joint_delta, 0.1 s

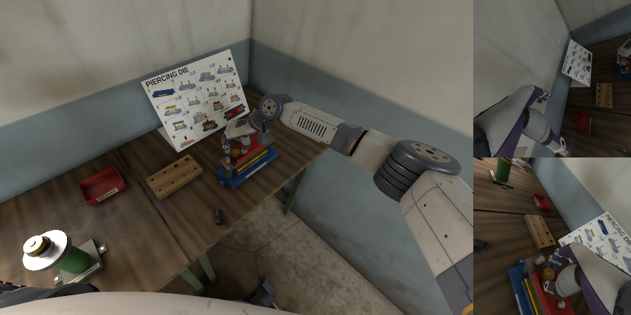R joints 72 12 -83 67 95 -54 -40, 584 86 988, 2 2 -100, 6 100 2, 24, tips 15 27 124, 24 67 126, 7 66 126, -10 40 66, -21 39 60. L joints -1 86 57 103 92 -110 11, 358 515 1380, 0 0 -100, -100 0 0, 96, tips 15 12 123, 21 -106 124, 4 -106 125, -13 -107 122, -28 -104 102. Torso joints 812. Base. Head 9 51. Camera 126 12 1518, 63 10 -77, 15 -99 0

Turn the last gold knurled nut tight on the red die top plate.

R501502497506493506517493t500504500i500494500m500499500r500500500l500500500 L500500500501500500501500 B500500500
